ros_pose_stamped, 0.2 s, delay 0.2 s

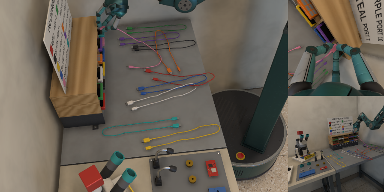R 596 310 221, 51 35 -79, 82 -48 31, 11, tips 0 -19 153, 8 5 153, -12 7 153. Base. Camera -121 1105 1058, 35 -51 -78, -86 -50 -6
pose: {position: {x: 0.5965, y: 0.3104, z: 0.2209}, orientation: {x: -0.796, y: -0.509, z: -0.327, w: 0.012}}
gripper: {position: 0.0113}
thumb: {thumb_x: 0.0000, thumb_y: -0.0191, thumb_z: 0.1533}
index: {index_x: 0.0081, index_y: 0.0047, index_z: 0.1527}
middle: {middle_x: -0.0116, middle_y: 0.0067, middle_z: 0.1533}
base: {forward: 0.0000, left: 0.0000, turn_left: 0.000}

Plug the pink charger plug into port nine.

pose: {position: {x: 0.5871, y: 0.3045, z: 0.1868}, orientation: {x: -0.708, y: -0.452, z: -0.543, w: 0.024}}
gripper: {position: 0.0000}
thumb: {thumb_x: 0.0000, thumb_y: -0.0047, thumb_z: 0.1474}
index: {index_x: 0.0073, index_y: 0.0039, index_z: 0.1523}
middle: {middle_x: -0.0021, middle_y: 0.0010, middle_z: 0.1488}
